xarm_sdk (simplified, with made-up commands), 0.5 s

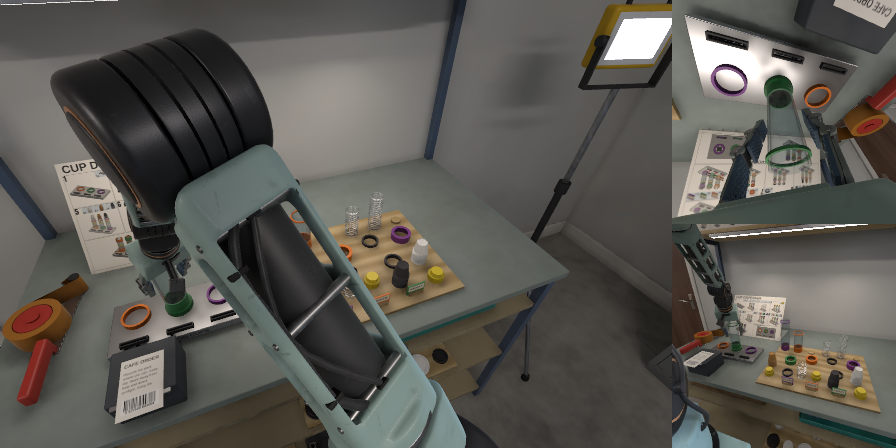R 575 287 128, 41 23 -88, -50 87 0, 64. Base. Camera -1 104 691, 71 -27 -65, -36 -93 0
arm.set_servo_cartesian([575.2, 286.5, 128.0, -179.8, 27.9, -150.1])
arm.set_gripper_position(392)
base.move(0.0, 0.0, 0.0)

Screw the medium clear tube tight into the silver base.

arm.set_servo_cartesian([576.5, 287.0, 140.7, -179.8, 21.0, -150.1])
arm.set_gripper_position(431)
base.move(-0.1, 0.0, 0.0)
